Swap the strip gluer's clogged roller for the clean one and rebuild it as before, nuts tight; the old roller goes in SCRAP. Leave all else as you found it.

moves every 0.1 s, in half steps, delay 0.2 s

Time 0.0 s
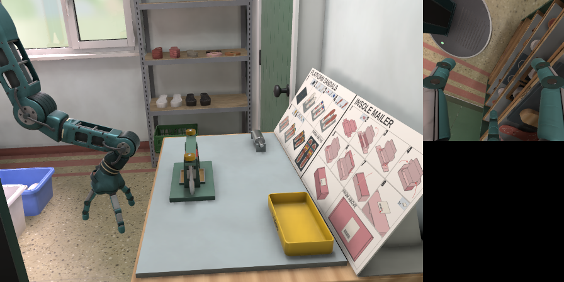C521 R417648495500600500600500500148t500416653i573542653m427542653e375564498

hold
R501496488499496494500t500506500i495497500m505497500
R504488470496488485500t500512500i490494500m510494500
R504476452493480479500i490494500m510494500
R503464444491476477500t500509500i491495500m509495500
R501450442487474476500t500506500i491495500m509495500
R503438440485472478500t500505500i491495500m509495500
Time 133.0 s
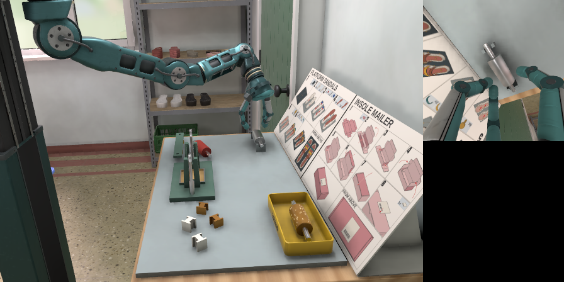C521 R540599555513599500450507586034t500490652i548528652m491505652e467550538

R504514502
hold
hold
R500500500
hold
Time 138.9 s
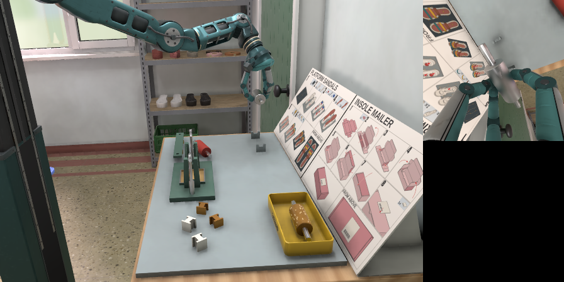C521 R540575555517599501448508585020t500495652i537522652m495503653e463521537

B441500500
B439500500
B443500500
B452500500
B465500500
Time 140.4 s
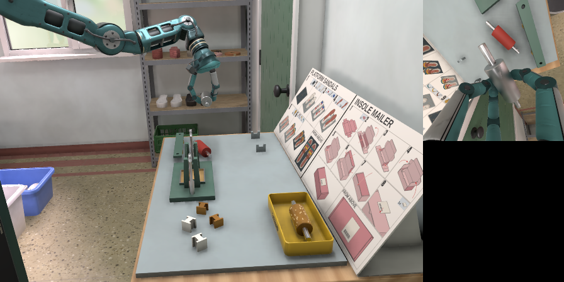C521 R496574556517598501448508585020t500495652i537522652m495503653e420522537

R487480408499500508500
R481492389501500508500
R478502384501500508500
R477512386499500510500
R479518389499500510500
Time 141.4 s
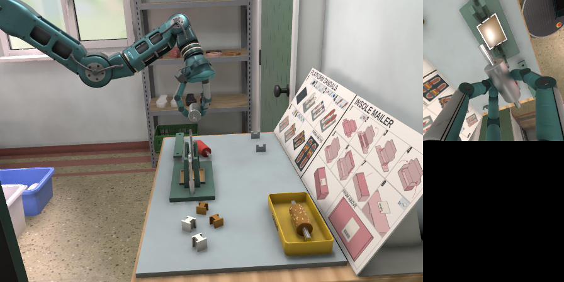C521 R488574510505600501447502585020t500495652i537522652m495503653e415541512

R487550440498500504500
R494540469
R499526490
R500512502500500500500
hold
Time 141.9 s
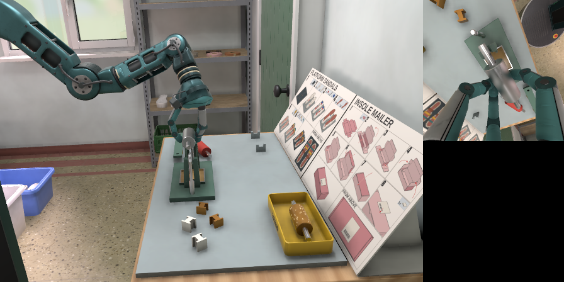C521 R485586490500600500447500585020t500495652i537522652m495503653e411546502

hold
hold
R502510498500502502500
R504524498
R504538498
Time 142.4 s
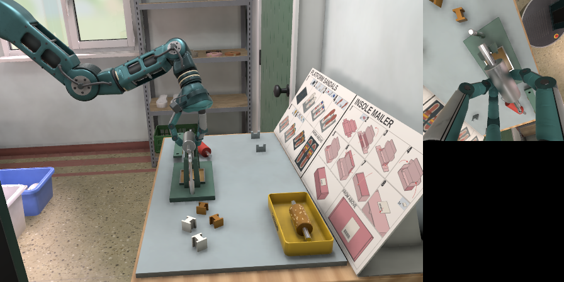C521 R485588490501600500447500585020t500495652i537522652m495503653e411546502

R502544500
R498548500
R498546500
R498546500
R500544500
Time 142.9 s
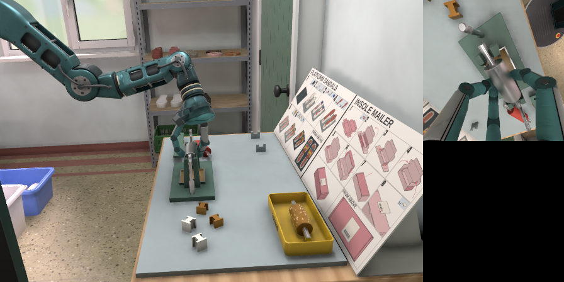C521 R485598490499600500448500585020t500495652i537522652m495503653e411547502

R500536500
R500524500
R498510500
hold
hold
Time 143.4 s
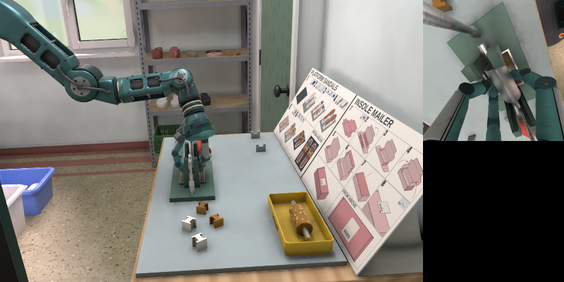C521 R485608490499600500448500585020t500495652i537522652m495503653e410547502

R500500500t500521485i470483489m527484476
Rt500495497i484491496m503498493
Rt500468501i501501500m472516500
Rt500456501i508505501m460523501
Rt500458501i509505501m456525500
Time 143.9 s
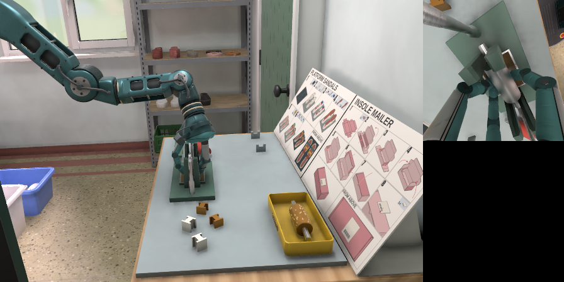C521 R485609490500600500448500585022t500492651i537522652m494504651e410547502

R500494500t500477499i509505501m475514499
R500476500t500493499i503502500m492505499
R500450498
R501420488m502499501
R501402474502500500500
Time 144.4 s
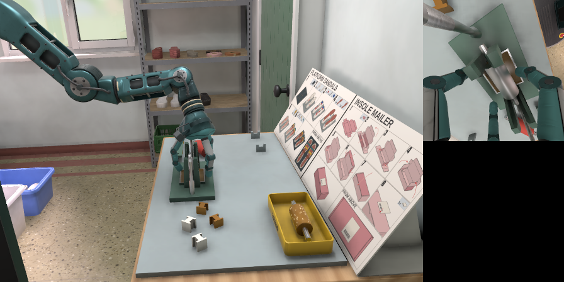C521 R485605490500600500448500585090t500447652i546527653m453527652e410547502

R504406448504500498500
R505426422506500497500
R502454400506500497500
R500480387508500497500
R494506384508500497500
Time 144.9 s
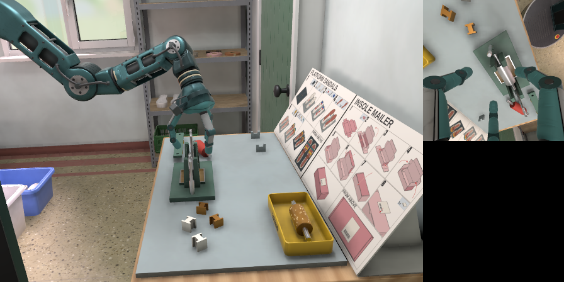C521 R486584478502600503447498585089t500448652i546526653m454526653e412545497

R490520386509498495500
R485532389507498495500
R481542393507500495500
R478554401507500495500
R477560407506500497500
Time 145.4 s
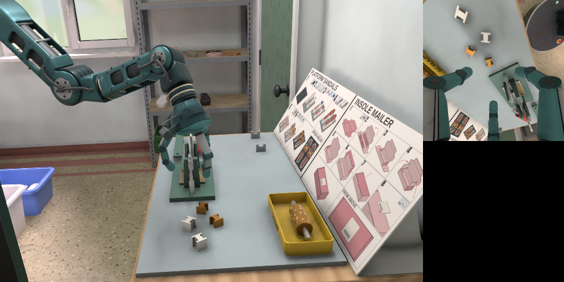C521 R484588448505599511446494584089t500448652i546526653m454526653e411543480

R479564425504500497500
R482562447
R489550474
R497530494
R500514500
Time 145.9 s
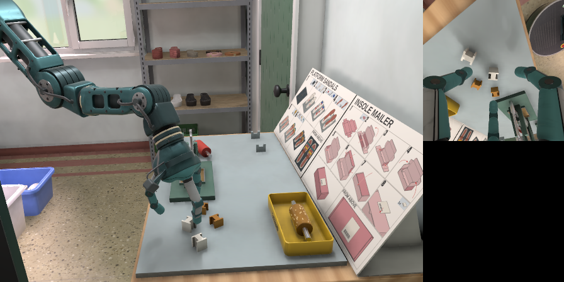C521 R479603429507599516446491584089t500448652i546526653m454526653e408541468

hold
hold
hold
Rt500522500i481489500m507496500
Rt500520504i488493504
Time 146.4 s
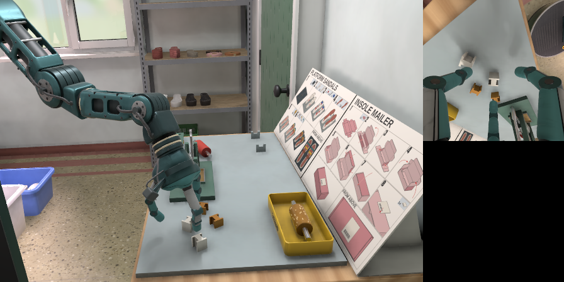C521 R479606428508599515446492584089t500448652i546526653m454526653e408541468

Rt500520504i488493504
Rt500521501i487493502
Rt500523497i484491499
Ri482490498
Ri483490497
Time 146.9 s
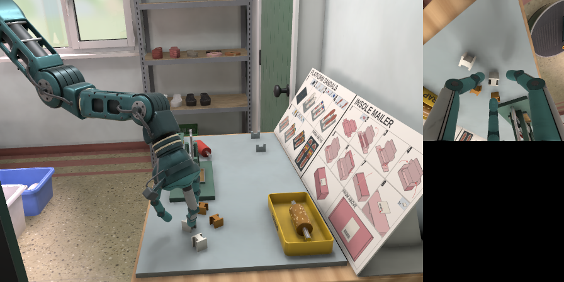C521 R479606428508599515446492584051t500476656i529517656m461523653e408541468

Ri488493497
hold
hold
R498516502502510500500
R498532502502518500500
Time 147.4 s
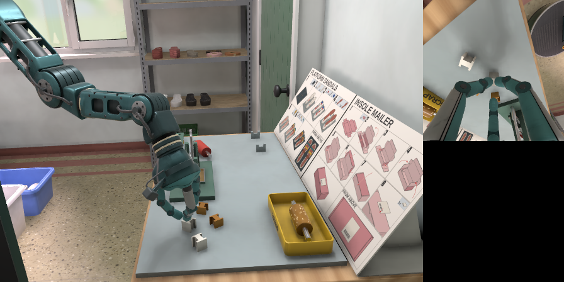C521 R479606428508599515446492584027t500490653i509505653m461523653e408541468

R498540502500514500500
R500536500
R500524500
R500508500
hold
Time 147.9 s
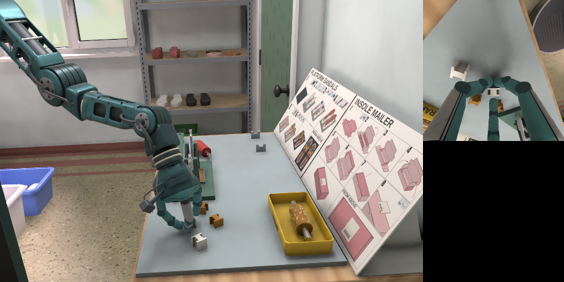C521 R478614429509598515454491588027t500490653i509505653m461522653e409540468

hold
R502500502t500503500i497499500m503498500
Rt500505500i496497500m505497500
R504500502t500505500
R503500504t500504500i496498500m505497500
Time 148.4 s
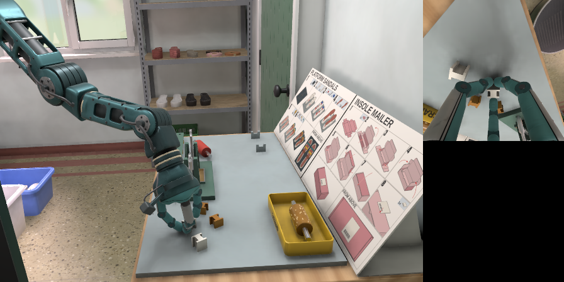C521 R478614429509599515454491588025t500491653i508505653m462522653e409540468

Rm505497500
Rm505497500
Rm505497499
Rt500504498i496497497m502499499
Rt500507496i491495495m505497498
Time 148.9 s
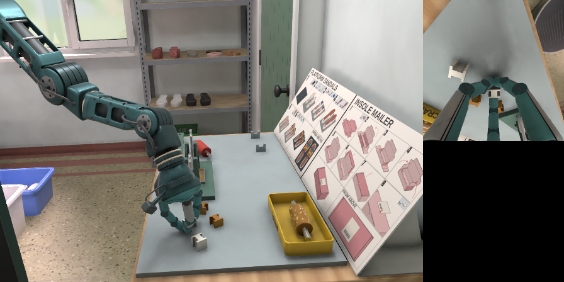C521 R479614429509599515454491588018t500493654i507504654m469518653e410539468

Rt500510494i487493492m509495497
Rt500512494i485491491m512493497
R500496500m511494497
R504476502500498500500
R507454507500496500500
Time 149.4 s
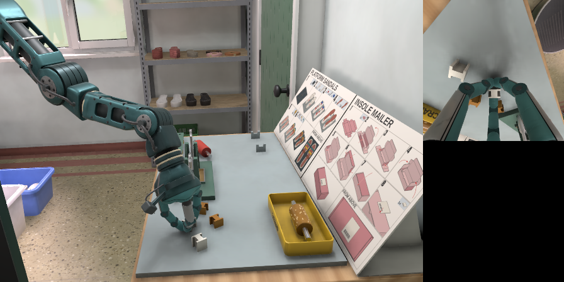C521 R479614429509599515454491588015t500494653i506504654m471517652e410539468

R521432523500488500500
R531422540500480500500
R540420555500474500500
R536426565500472500500
R527430574500470500500
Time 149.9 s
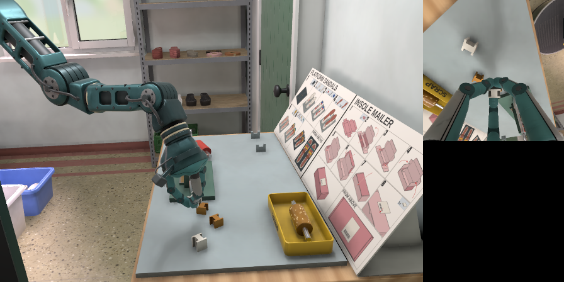C521 R484599435508599515445492583014t500494653i506504654m471517652e410540470

R516436581500468500500
R502444587500466500500
R487454591502466502500
R473472593502466502500
R465490586502468500500
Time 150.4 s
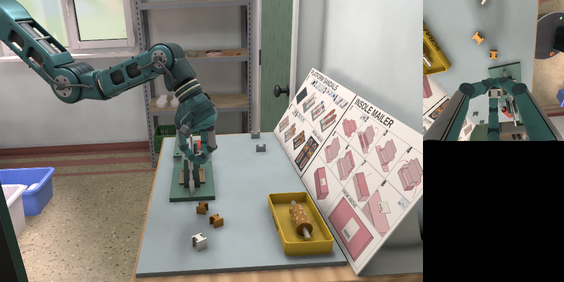C521 R488583456503599516423492564014t500494653i506504654m471517652e413541478

R468516563502478500500
R480534536502488500500
R490536515502494500500
R498526504
hold
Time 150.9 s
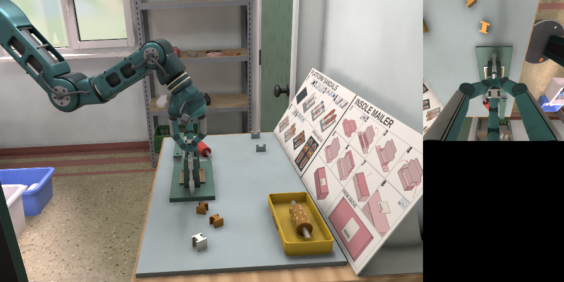C521 R481585472500599517412492547014t500494653i506504654m471517652e406549486

hold
R500500500
hold
hold
R500506500496502503500
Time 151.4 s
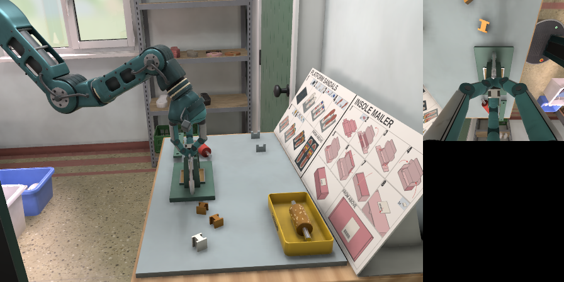C521 R481587473500598517412492546014t500494653i506504654m471517652e405550486

R502514500491502505500
R502518502
R502516502496500500500
R500510500
hold
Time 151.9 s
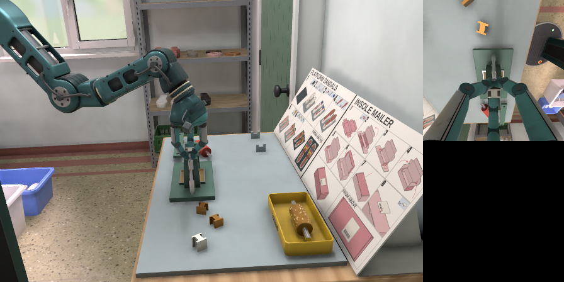C521 R481590472498599514412491548014t500494653i506504654m471517652e405550487

hold
hold
R500518500
R500536500
R498548500
R500546500
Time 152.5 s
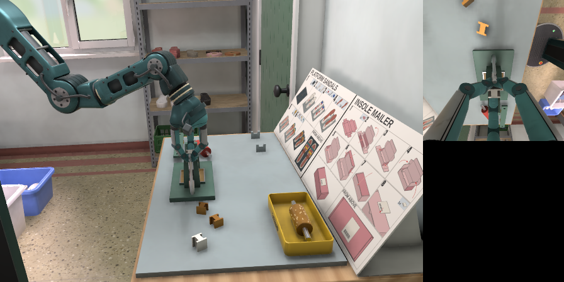C521 R481592472498599513412492548014t500494653i506504654m471517652e405550488

R500540500
R500528500500500500500
R500514500
hold
hold
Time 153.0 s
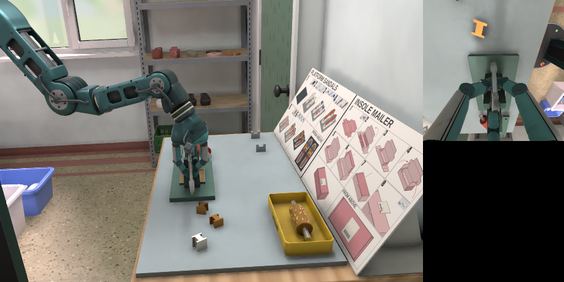C521 R481602472498599513412492548014t500494653i506504654m471517652e403552488

Rt500506497i493496496m505497499
R500502500t500501500i499500500m501500500
Rt500499500i501500500m499500500
Rt500498500i501501500m499501500
Rt500498499i502501499m498501500
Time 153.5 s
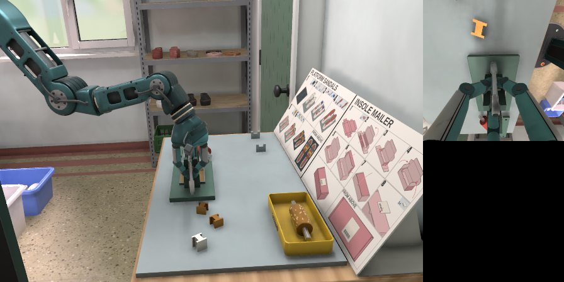C521 R481603472498599513412492548015t500493654i507504654m471517652e403552488

R500498502t500497499i502501499m497501500
R500480502t500488499i510506499m491505501
R500456500t500480499i517510499m486508500
R500438500t500478499i519511499m484509500
R500430498t500480500i519511500m484509500
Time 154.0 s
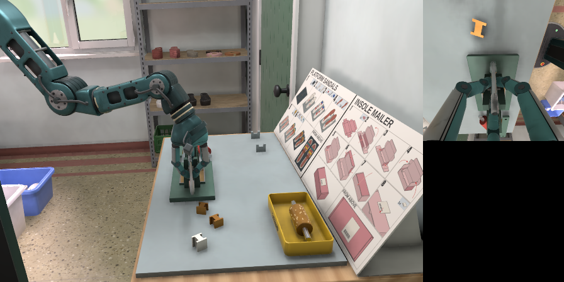C521 R481602473498599513413492548024t500488653i510506653m467519652e403552488

R501422494500502500500t500485500i514508500m488507500
R502418482498504500500m493504500
R503430456494512497500m499501500
R505452428493522493500m502499500
R503482408491528491500m503498500
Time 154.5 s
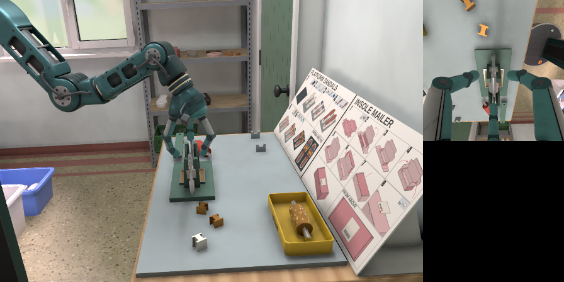C521 R481583471499599512413493549077t500460653i534520653m447531652e407549487

R504508398491530491500m504498500
R502530398491530491500m504497500
R504542400489528489500m505497500
R503554406490526487500m505497500
R503560412492526487500m504497500
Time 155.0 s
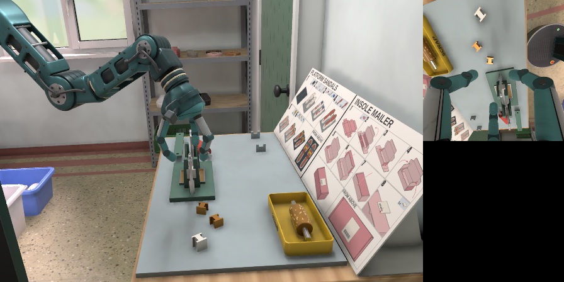C521 R483579448508600504427503568076t500459652i535520653m450529652e407546479

R502568416493526489500m504498500
R503572424493522489500m504498500
R503572442495516491500m504497500
R503564462497512494500m505497500
R502546482m505497500
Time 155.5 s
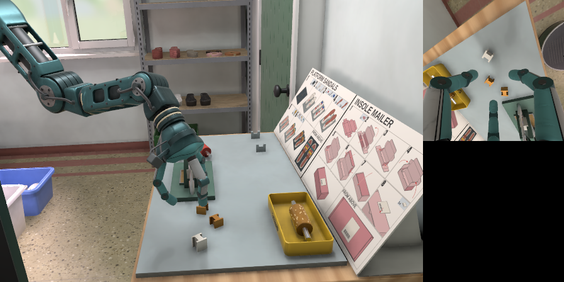C521 R484595424518598495445514582072t500459652i535520653m457525652e405545472

R498530496498502498500m504497500
R500514502m504498500
hold
hold
R500500500
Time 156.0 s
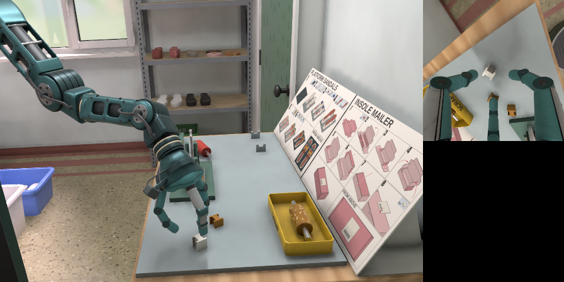C521 R484606419520598492450517585067t500459652i535520653m463521652e406544470

Rt500497500i492495500m509495500
Ri489494503m511494503
Ri489494503m511494503
Ri487493502m512493502
Ri484491498m515491499
Ri484491497m516491497
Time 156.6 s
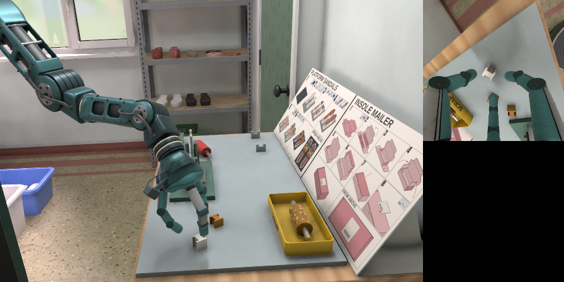C521 R484606419520598492450517585055t500456652i527516655m472516655e406544470

hold
hold
hold
hold
R500518500500498500500
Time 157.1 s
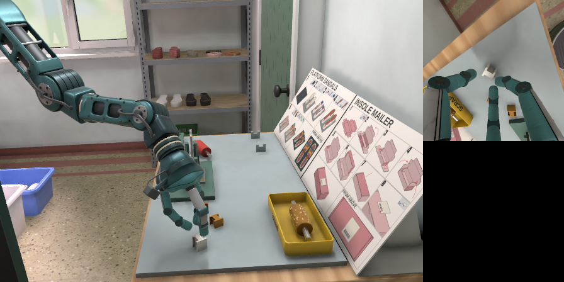C521 R484606419520598492450517585028t500456652i509505653m490506653e406544470

R500536500
R500540500500498498500
R502530500
R500518500
hold
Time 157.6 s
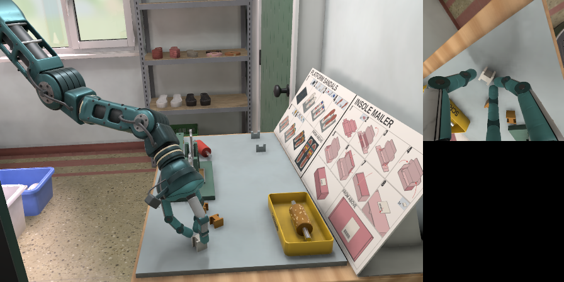C521 R484612419521598493449517584027t500456652i509505653m491505653e407543470

hold
hold
R500500500t500503500i497498500m503498500
R502500498t500505500i495497500m505497500
R502500496
R502500496t500505500
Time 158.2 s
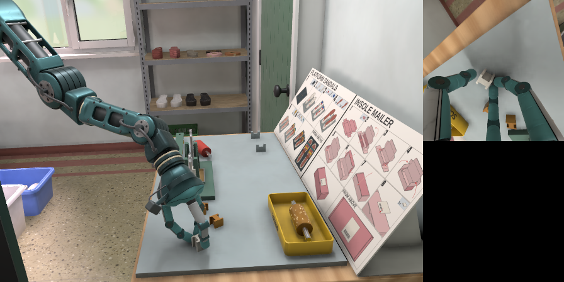C521 R484614419521597493449517584026t500456652i508505653m491505653e408542469

Rt500505500
Rt500505500
Rt500505500
Rt500501500i495497498m504498498
Rt500504499i491495495m508495495
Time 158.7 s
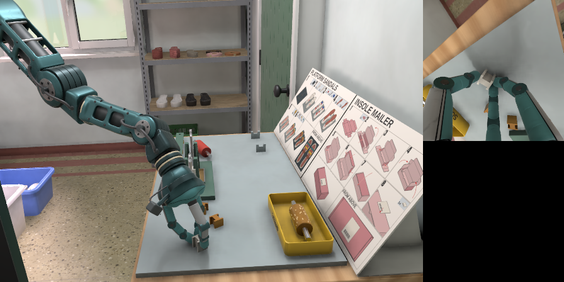C521 R484614418521597493449517584018t500464653i507504654m493504654e408541468

Rt500507497i487493492m513493492
Rt500509497i486492491m514492491
R500496500
R502476504500502500500t500508498i486492491m514492492
R502452514
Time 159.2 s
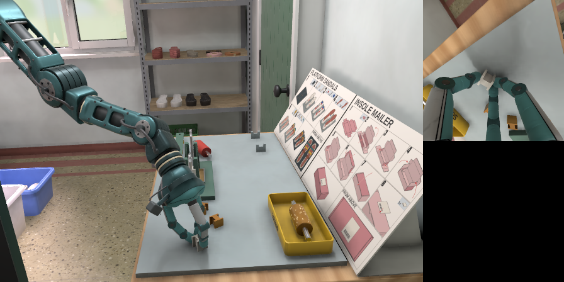C521 R484614419521597493449517584015t500466652i506503654m494504653e408541468

R509434539500506500500
R514430566500510502500
R518434585500514502500m514492491
R519442595500516502500
R516450599502516502500
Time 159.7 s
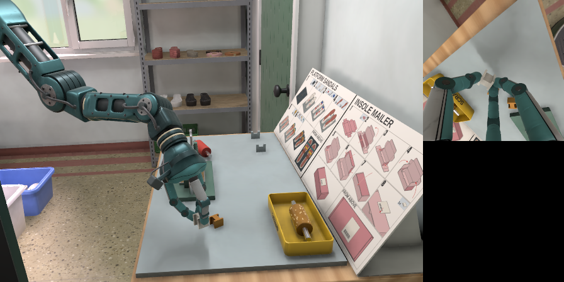C521 R486602426521597492453517586015t500466652i506503654m494503654e406545474

R512454600502516500500
R508458602500516500500
R504462603500516502500
R499464607500518502500
R497466606502518500500
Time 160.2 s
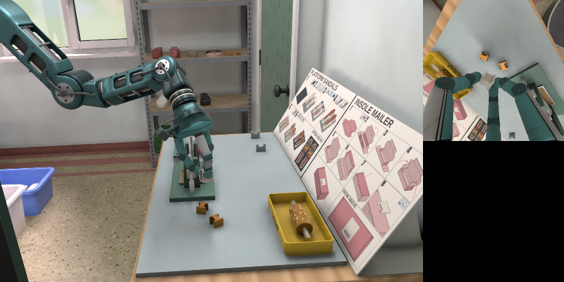C521 R490589451519598489466517592015t500466652i506503654m494503654e409547488

R493472608502518500500
R487476607500518500500
R481480606500518502500
R477484606500518500500
R471496605500518500500
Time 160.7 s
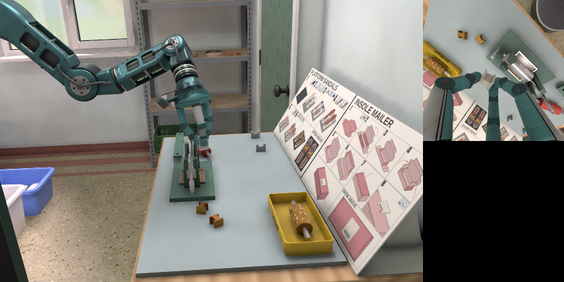C521 R488581479517598486481517597015t500466652i506503654m494503654e411546502

R468508601500518500500
R472526579500516502500
R482540552502510502500
R491538523502504500500
R497528506
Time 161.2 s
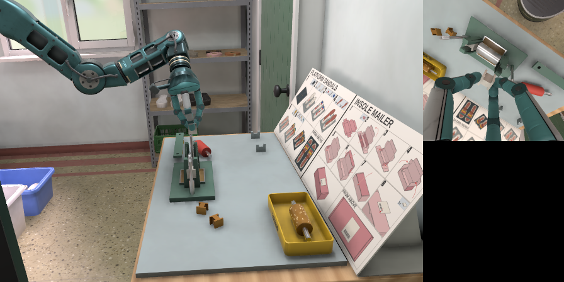C521 R481581505515597483497518598015t500466652i506503654m494503654e410545515

R500514500
hold
hold
R498506500504500500500
R496512498508500499500
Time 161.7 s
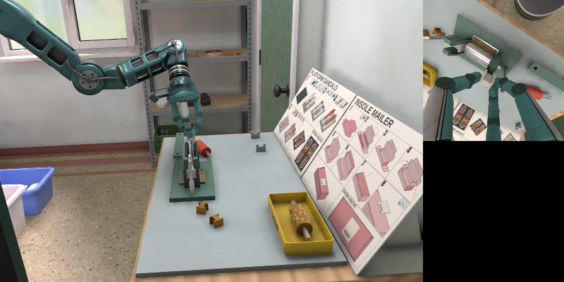C521 R480587508515597483499517599015t500466652i506503654m494503654e409546516

R498514496
R500514496504500498500
hold
R500504500500500500500
R500500502
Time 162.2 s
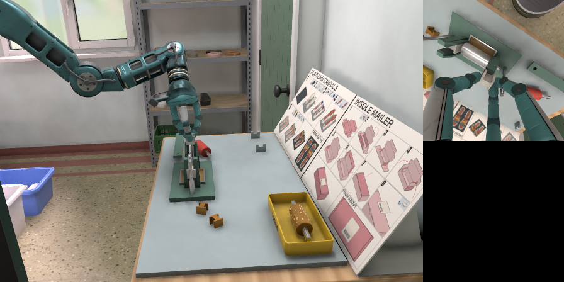C521 R479590508515598487499513599015t500466652i506503654m494503654e408547515

hold
R500502500
R500518500
R500534500
R498546500
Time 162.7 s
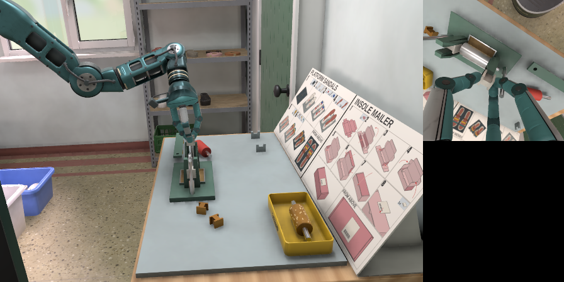C521 R479591508515598487499513599015t500466652i506503654m494503654e408547515

R500546500
R498540500
R500528500
R500516500
hold
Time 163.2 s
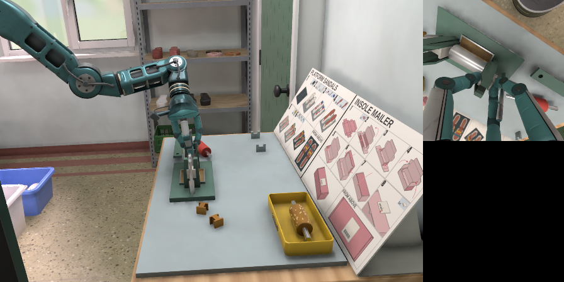C521 R479601508515598487499513599015t500466652i506503654m494503654e407548515

hold
Rt500506499i489494494m511494494
Rt500502500i496498498m504498498
Rt500499500i501500500m499500500
Rt500499500i501501500m499501500
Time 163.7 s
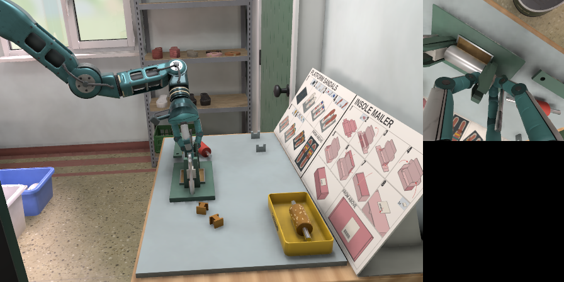C521 R479603508515598487499513599015t500466652i506503654m494503654e407548515

Rt500498499i502501499m498501499
R500496500t500498499i502501499m498501499
R500478500t500494499i505503499m495503499
R500456500t500489500i514508499m486508499
R500440500t500485501i522513500m478513500
